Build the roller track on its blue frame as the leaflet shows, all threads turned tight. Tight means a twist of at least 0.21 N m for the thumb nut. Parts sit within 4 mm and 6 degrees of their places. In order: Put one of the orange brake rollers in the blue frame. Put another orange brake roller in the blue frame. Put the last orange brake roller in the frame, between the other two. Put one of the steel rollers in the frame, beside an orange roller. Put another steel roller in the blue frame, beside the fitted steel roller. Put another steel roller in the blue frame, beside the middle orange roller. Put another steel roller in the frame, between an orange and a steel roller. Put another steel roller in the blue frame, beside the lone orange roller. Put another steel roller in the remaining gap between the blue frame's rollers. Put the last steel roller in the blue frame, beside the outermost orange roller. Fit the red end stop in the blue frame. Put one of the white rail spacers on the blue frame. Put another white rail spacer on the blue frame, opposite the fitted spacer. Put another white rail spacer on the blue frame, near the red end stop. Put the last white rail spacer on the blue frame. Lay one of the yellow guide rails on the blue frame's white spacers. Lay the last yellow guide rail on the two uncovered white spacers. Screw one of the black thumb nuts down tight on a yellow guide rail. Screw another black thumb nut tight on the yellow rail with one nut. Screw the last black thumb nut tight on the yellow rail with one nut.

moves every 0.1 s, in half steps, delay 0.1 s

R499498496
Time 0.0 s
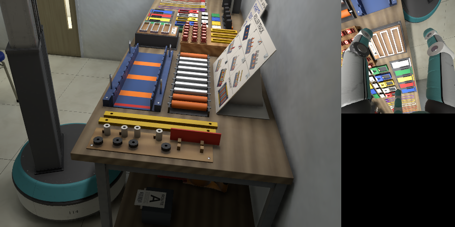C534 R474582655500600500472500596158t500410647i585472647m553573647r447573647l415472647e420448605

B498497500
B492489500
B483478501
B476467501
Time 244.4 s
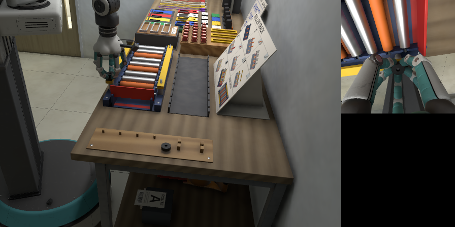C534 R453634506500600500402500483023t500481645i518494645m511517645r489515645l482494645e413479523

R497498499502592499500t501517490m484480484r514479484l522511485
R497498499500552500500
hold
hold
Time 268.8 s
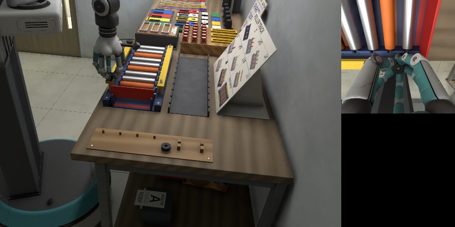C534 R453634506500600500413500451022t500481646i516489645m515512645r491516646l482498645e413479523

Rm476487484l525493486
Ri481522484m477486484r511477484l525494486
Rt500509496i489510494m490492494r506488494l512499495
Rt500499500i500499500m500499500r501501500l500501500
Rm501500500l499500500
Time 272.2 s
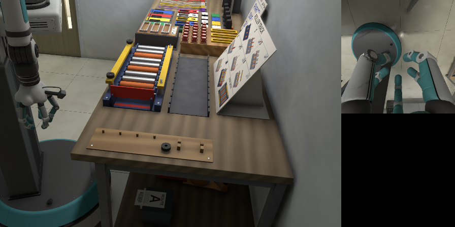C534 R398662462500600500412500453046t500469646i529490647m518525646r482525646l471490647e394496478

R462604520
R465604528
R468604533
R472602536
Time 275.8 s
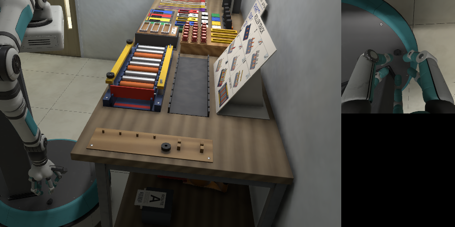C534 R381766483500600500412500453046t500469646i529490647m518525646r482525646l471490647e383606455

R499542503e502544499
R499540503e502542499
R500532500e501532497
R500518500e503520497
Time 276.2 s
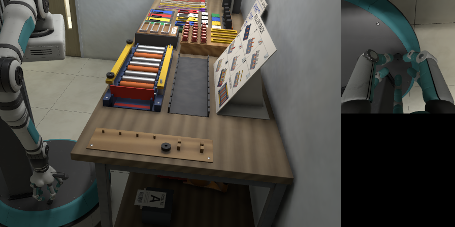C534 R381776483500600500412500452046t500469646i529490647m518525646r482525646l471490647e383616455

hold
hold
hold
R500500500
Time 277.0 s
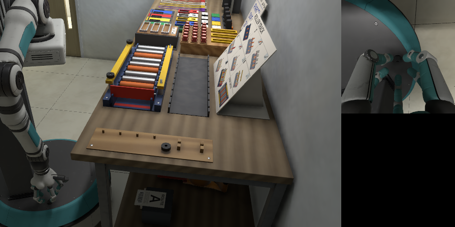C534 R381778483500600500412500453046t500469646i529490647m518525646r482525646l471490647e383617455

R515526500
R510524499
R506520500
R508512500
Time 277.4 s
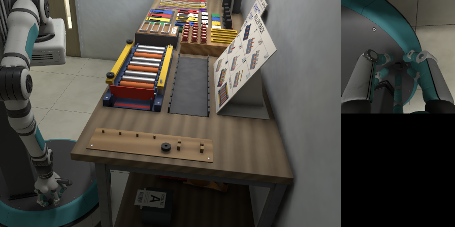C534 R384783483499600500412500453046t500469646i529490647m518525646r482525646l471490647e388622457

R513506500
R515502500
R514500498
R512498498
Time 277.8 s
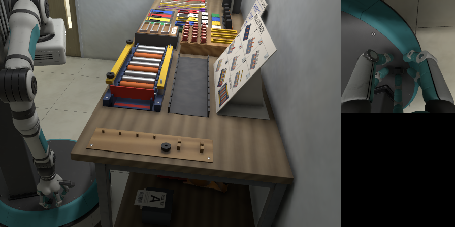C534 R386785483499600500412500452046t500469646i529490647m518525646r482525646l471490647e391624458

R512498498
R504498501
R492492502
R484490503
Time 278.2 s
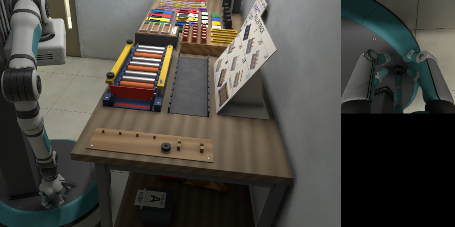C534 R388785482499600500412500452046t500469646i529490647m518525646r482525646l471490647e394623459

R478490503
R478494503
R482496503
R490498501
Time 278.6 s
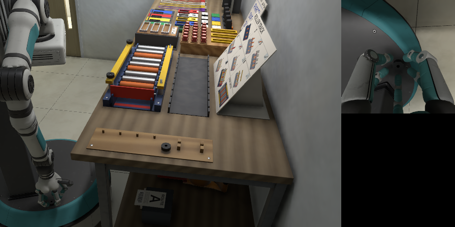C534 R384783483500600500412500453046t500469646i529490647m518525646r482525646l471490647e387622457

hold
hold
hold
R501512502t500502500i498501500m498499500r501498500l502501500
R503522501t500504499i493502498m496495498r503495498l506502498
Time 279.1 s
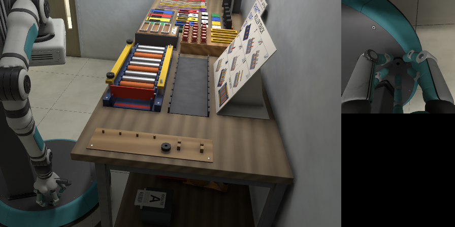C534 R383783483500600500412500452046t500469646i529490647m518525646r482525646l471490647e386622457

R501522502t500501500i499500500m499500500r500499500l501501500
R500516500t500501499i497501499m499498499r501498499l503501499
R500508500t500507497i491503496m495492496r506492496l509503496
Rt500500501i499500500m500499500r500500501l501500500
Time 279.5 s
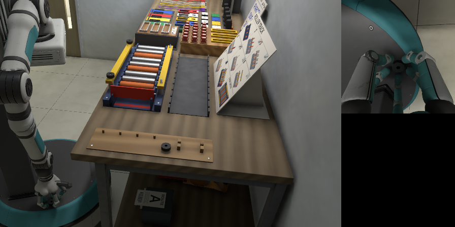C534 R383787483500600500412500453040t500472646i525492646m516522645r484522645l474492646e386626459

Rt500503499i495502498m497496498r503496498l505502498
Rt500496502i506498503m503505503r497504503l494498503
Rt500499501i503499502m502503502r499502502l497499502
Rt500502501i500500502m500500502r500500502l500500502
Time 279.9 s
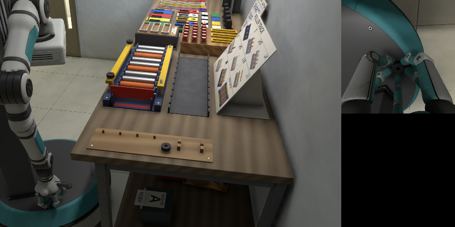C534 R383787483500600500412500453035t500473646i523492645m515520645r485520645l476492645e386626459

Ri497501501r502497501l503501501
Rt500504500i496502500m498497500r503496500l504501500
Rt500504500i495502500m497496500r503496500l505501500
Rt500504501r503497500l504501500
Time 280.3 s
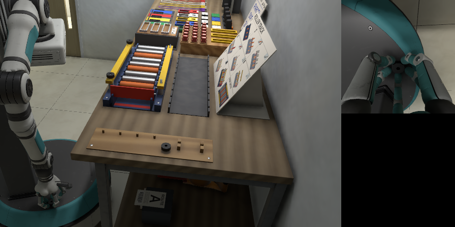C534 R383787483500600500412500453032t500476646i522493647m514519646r486519647l478493647e386626459

Rt500501500i499500500m500499500r501499500l501500500
Rt500503498i493502496m496495497r505493496l507503496
Rt500508495i486504492m492489493r508488492l513505492
Rt500510494i484505490m490487491r510486490l516506490
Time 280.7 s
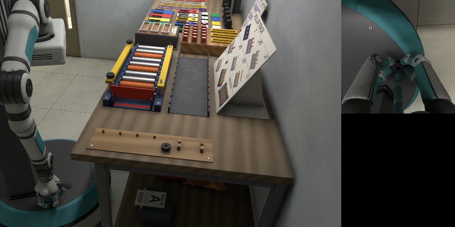C534 R383787483500600500412500453025t500479646i519494646m513517646r488516646l480493646e386626459

Rt500512493i480507487m488484488r512483487l520507488
R500494500t500514492i477508485m486482486r514481485l522508486
R500488500t500516490i475508483m485480484r516479483l524509483
R500484500t500517490i474508482m484480483r516478482l525510482
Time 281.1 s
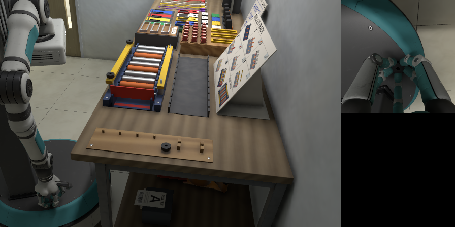C534 R383787483500600500412500453023t500481645i518495645m512515645r489515645l482493645e386625458

R500480500i473508482
R501474502m483479483r517478482
R501470502
R500480500
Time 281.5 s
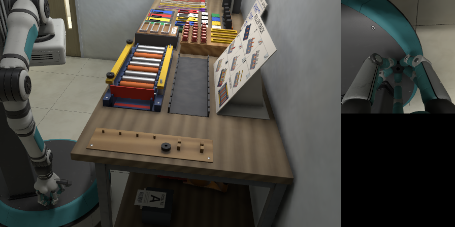C534 R383783483500600500412500453022t500481645i518495645m512515645r489515645l482493645e386622457

hold
hold
hold
Ri473507481m483480483l525511482
R500486500
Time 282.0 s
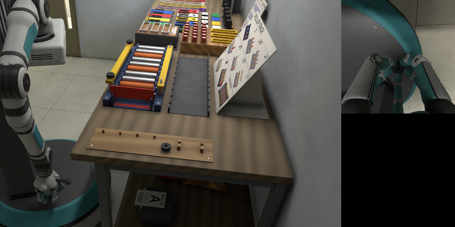C534 R383781483500600500412500453022t500481645i518495645m512515645r489515645l482493645e386620456

R500464500
R501442497
R503424497
R507410489
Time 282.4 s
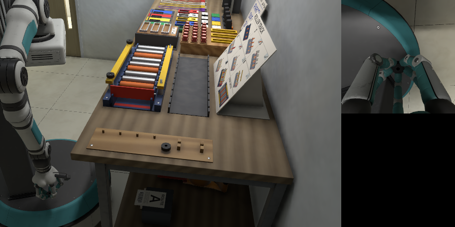C534 R383769483500600500412500453022t500481645i518495645m512515645r489515645l482493645e387610453

R512398479
R518394469
R522394462
R526396456
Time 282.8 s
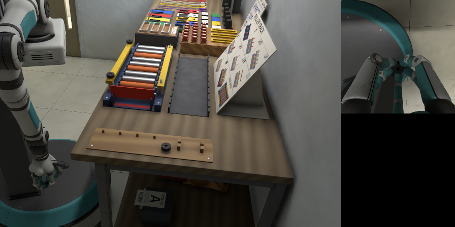C534 R386747476500600500412500453022t500481645i518495645m512515645r489515645l482493645e391586451

R527398454
R529398451
R529398453i473506482m482480483r517477481l525512483
R527396458
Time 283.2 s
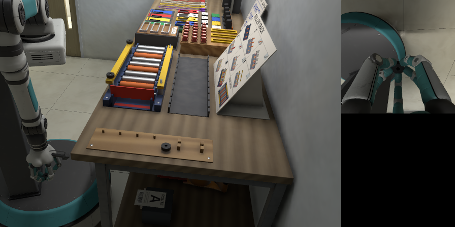C534 R392726466500600500412500452022t500481645i518494645m512515645r489515645l482493645e395562456

R524394463
R521404473
R516422483
R512436490
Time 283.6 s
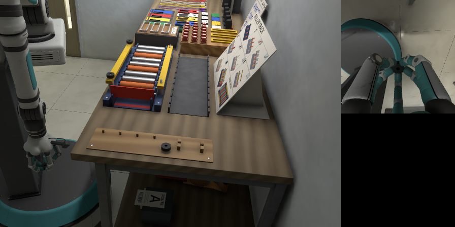C534 R396707460500600500412500453022t500481645i518494645m512515645r489515645l482493645e396545463

R510440491
R512426492
R514404491
R515392495500492500500
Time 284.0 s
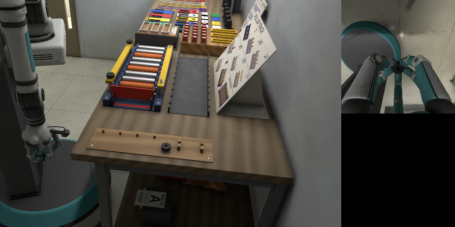C534 R399692458500600500412500452022t500481645i518494645m512515645r489515645l482493645e395532473

R515392500500480500500
R511402503500458500500
R509414501500434500500
R509420501500420500500
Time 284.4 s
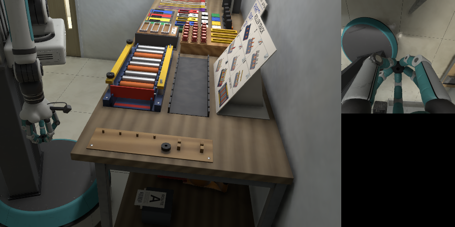C534 R402670458500600499425500434022t500481645i518494645m512515645r489515645l482493645e391514492

R509422503501416502500m481481483l525512482
R509420503501416502500
R511420501502418499500
R511422501502418499500
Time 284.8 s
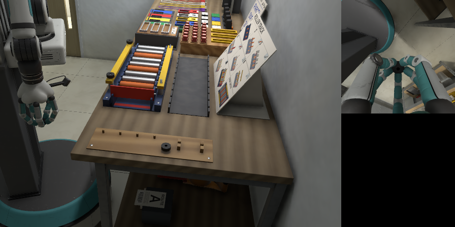C534 R404651459500600499484499401022t500481645i518494645m512515645r489515645l482493645e385504512

R514422504500416500500
R521424506500416500500
R528426510500416500500
R538432513501416502500
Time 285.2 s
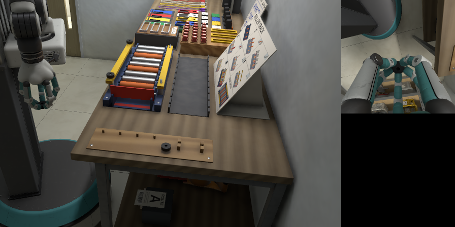C534 R407637459500600499537499407022t500481644i517494645m512515645r489516645l482493645e382501524

R546440519503416501500m481483484l524514482
R555450523502416499500
R563462526502418499500
R568474531500418500500
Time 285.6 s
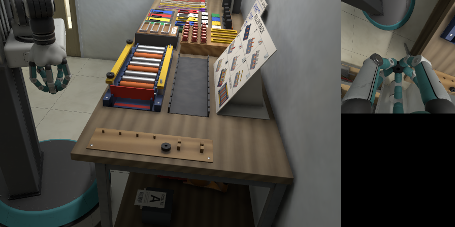C534 R419624465500600500588500453022t500482644i517495645m512514645r489516646l482492645e379500534

R570484530500416500500t500515491i475505483m480483484l524515482
R571492532502416499500
R571498534502418499500
R573498534501418497500
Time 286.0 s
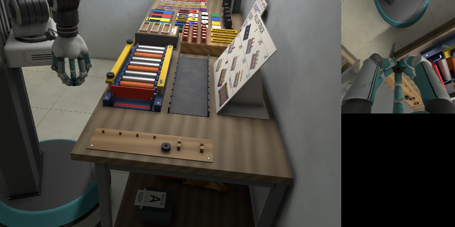C534 R435622472499600500599501513022t500482644i517495645m512514645r489516646l482492645e381500534

R573500532501416497500
R573500532499416498500
R571500534500418500500i475505484m480484484r517476480l524516482
R571498534502418499500
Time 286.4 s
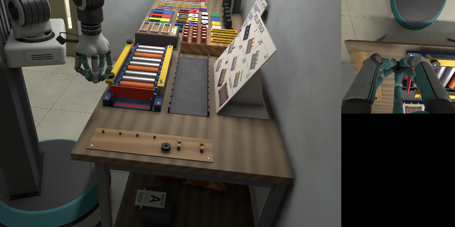C534 R448622478500600500578500562022t500482644i517495645m512515645r489516646l482492645e384500531

R571500532502416499500
R571500532501416497500
R571498532499416498500
R571498534500418500500m479484483l524517481
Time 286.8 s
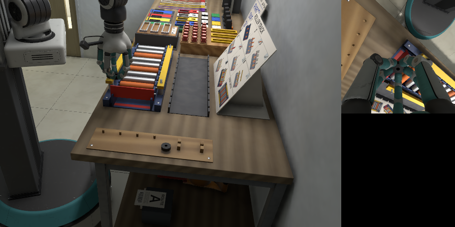C534 R466622486500600500520500598022t500482644i517495645m512515645r488516646l482493645e393502528

R571500534502418499500
R573500532501416497500
R571498532501416497500i476504484r517475479
R571500532500416500500
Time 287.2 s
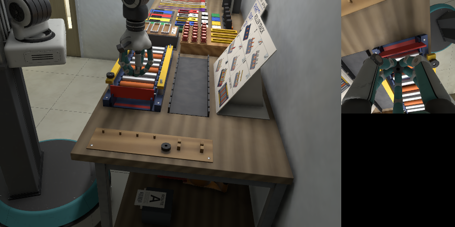C534 R480622492499600500466500594022t500482644i517495645m512515645r488517646l482493645e401504527

R571502532500418500500
R568506531501428497500
R562512531501444497500
R547520523499466498500
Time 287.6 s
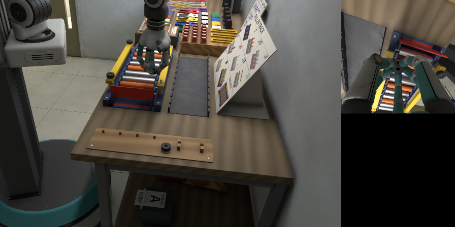C534 R496624500499600500419499558022t500482644i517495645m512515645r488516646l482493645e414509526

R527528513t500514492i476504485m478484483r517474478l525517480
R510520505
R501508502l524517481
hold
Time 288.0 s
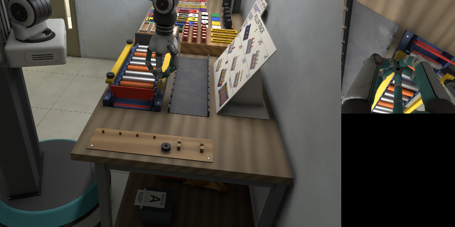C534 R500628502500600500416500554022t500482644i517495645m512515645r488516646l482493645e418511526

hold
hold
hold
Ri477504486m478485483l523518481
R497498499
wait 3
R496500499
R496506499
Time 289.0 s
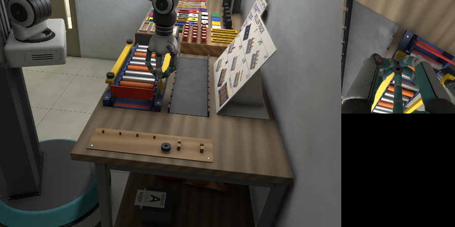C534 R500628502500600500416500554022t500482644i517495645m512515645r488516646l482493645e418511526

R497508499
R498510501t500513493i478503487l523519481
R498510501
R498510501
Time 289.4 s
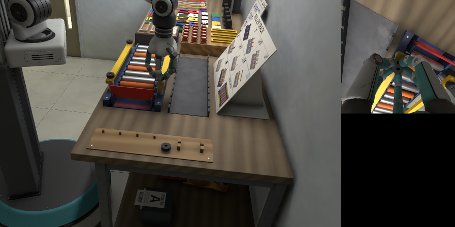C534 R500630501500600500416500554022t500482644i517495645m512515645r488516646l482493645e418511526

R498510501
R498508501
R498506501t500512493i479503487m478486484
hold
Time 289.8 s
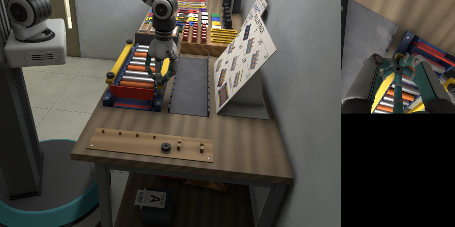C534 R500632501500600500416500554022t500482645i517494645m512515645r488516646l482493645e420512526

hold
R498502501500544500500i479502488l522519482
R498502501500588500500
R499502503500606500500
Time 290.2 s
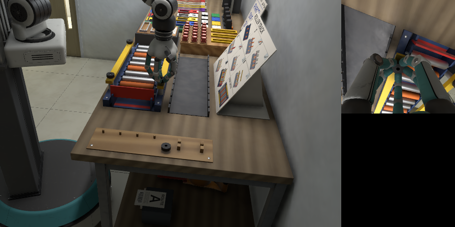C534 R500632501500600500436500577022t500482645i517494645m512515645r489516645l482493645e420512525

R499502503500608500500
R499502503500610500500
R501502502500610500500
R501502502500610500500
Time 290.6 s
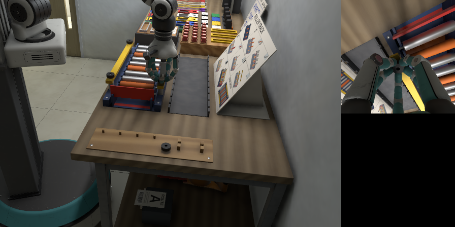C534 R500632501500600500509500600022t500481645i517494645m512515645r489516645l482493645e420512525

R500502500500610500500
R500502500499610498500i480504488m476487484
R500500500499608498500
R502500499500608500500
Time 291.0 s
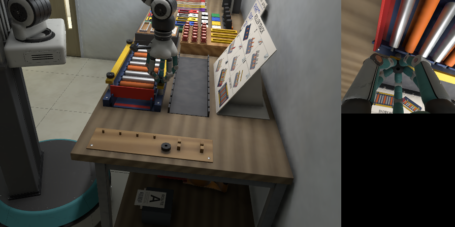C534 R500632502500600500577500563022t500481645i517494645m512515645r489516645l482493645e419512526

R502502499500610500500
R502500499500610500500
R501500497500610500500
R501500497499610498500
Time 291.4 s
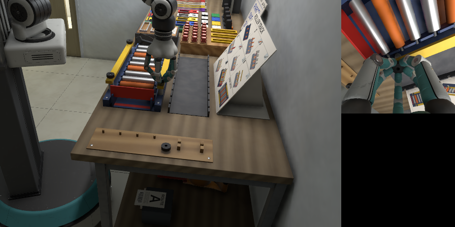C534 R500632502500600500600500499022t500481645i517494645m512515645r489516645l482493645e419512526

R499500498499608498500
R499500498499608498500
R499500498500610500500
R499500496500610500500
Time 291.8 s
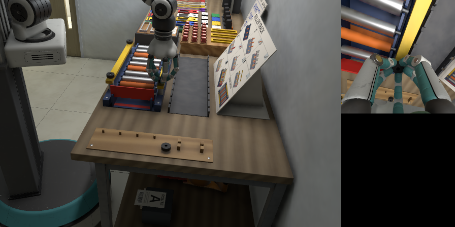C534 R500632502500600499562499421022t500481645i517494645m512515645r489516645l482493645e419512526

R499500496499608498500
R497500497499608498500
R497500497500608500500
R497500497500608500500r516473478
